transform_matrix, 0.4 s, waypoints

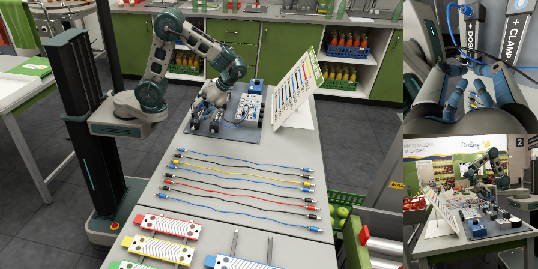R 392 -22 948, -53 4 -85, 54 -75 -38, 26, tips 0 -23 158, 22 0 157, 0 22 157, -22 0 157. Base. Camera 572 -1043 1584, -14 80 -59, 99 17 -1
matrix: 0.655 0.541 -0.527 0.392 0.657 -0.753 0.044 -0.022 -0.373 -0.375 -0.849 0.948; gripper: 0.026; thumb: 0.000 -0.023 0.158; index: 0.022 0.000 0.157; middle: 0.000 0.022 0.157; ring: -0.022 0.000 0.157
base: 0.000 0.000 0.000

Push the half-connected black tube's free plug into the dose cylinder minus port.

matrix: 0.669 0.552 -0.498 0.399 0.654 -0.756 0.041 -0.042 -0.354 -0.353 -0.866 0.977; gripper: 0.035; thumb: 0.000 -0.028 0.157; index: 0.027 0.000 0.157; middle: 0.000 0.027 0.157; ring: -0.027 0.000 0.158
